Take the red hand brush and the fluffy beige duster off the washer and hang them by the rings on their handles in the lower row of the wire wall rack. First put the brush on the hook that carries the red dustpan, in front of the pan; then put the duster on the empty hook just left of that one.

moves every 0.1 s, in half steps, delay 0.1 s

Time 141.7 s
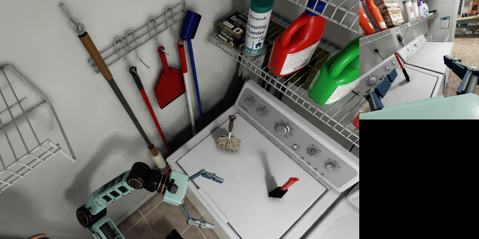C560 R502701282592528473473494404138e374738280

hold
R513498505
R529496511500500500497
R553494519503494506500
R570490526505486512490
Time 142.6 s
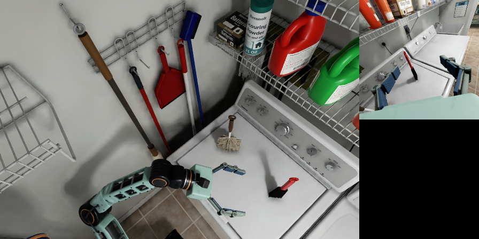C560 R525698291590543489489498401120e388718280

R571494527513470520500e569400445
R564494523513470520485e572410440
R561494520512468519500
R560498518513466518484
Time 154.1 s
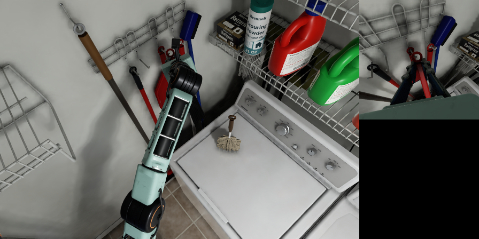C560 R468653401478552582593486534018e452654271

R503506506511492506500
R500506506513490505500
R498508507513492505500
R495506507510494505500
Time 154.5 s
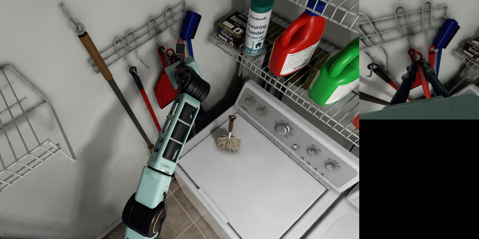C560 R468655403470543585591487539018e454652268

R496504504
R494506505500498500500
R493506507
R494506508
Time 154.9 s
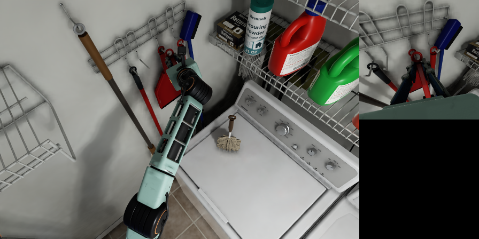C560 R467656404467540585590487541018e455652268

R495506507
R496508504
R497510503501500501500
R497508503
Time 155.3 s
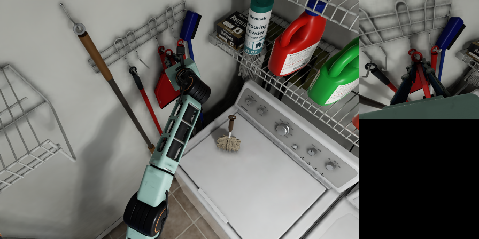C560 R466658406467540586590487541018e455652268

R497508506503500503500
R495506507507500505500
R493506507511500509500
R491504508512500510500
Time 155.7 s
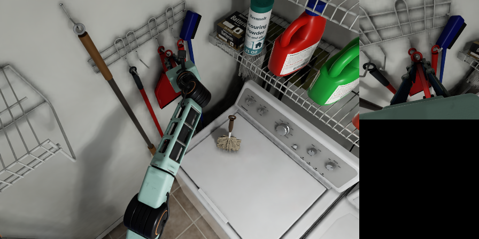C560 R466659407466535587591488540018e455652267

R490504509514502512500
R491500508514502512500
R494500505515500511500
R494500505516500512500
